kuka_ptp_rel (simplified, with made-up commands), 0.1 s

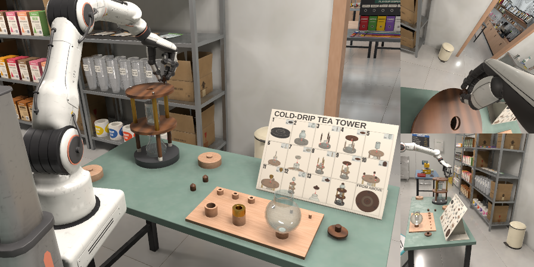R joints -3 28 73 -49 63 40, 790 -36 355, 1 -1 -100, 76 -65 2, 10, tips 22 50 177, 34 83 178, 9 79 177, -14 61 79, -31 59 72. Torso joints 474. Camera -640 -561 731, 89 24 -39, 23 -97 -5

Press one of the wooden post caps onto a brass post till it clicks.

PTP_REL {A1 0.00, A2 0.12, A3 0.34, A4 -0.04, A5 -0.47, A6 0.46}
GRIP(0.0)
